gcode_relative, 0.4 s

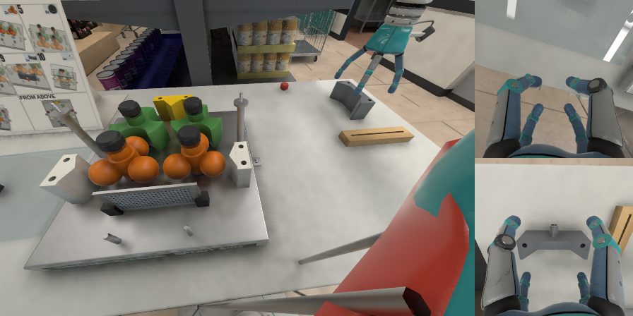R 307 -598 903, 0 1 -100, -29 96 1, 126, tips 0 -70 124, 69 0 124, 0 70 124, -69 0 124. L 382 340 911, 1 -1 -100, 58 -82 1, 54, tips 0 33 123, 33 0 123, 0 -34 123, -33 0 123. Base. Head -35 50. Camera 139 -44 1107, 53 -37 -77, -57 -82 0

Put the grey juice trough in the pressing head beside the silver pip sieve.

T1 G91 G1 X0.1 Y-1.1 Z-6.4 A0.0 B0.0 C-0.5 S101.9
T1 M100 (thumb) 0.0 9.2 -2.3
T1 M100 (index) -6.6 0.0 -2.9
T1 M100 (middle) 0.0 -6.6 -2.4
T1 M100 (ring) 6.5 0.0 -2.9
T2 G91 G1 X0.0 Y0.0 Z0.0 A0.0 B0.0 C0.0 S53.8
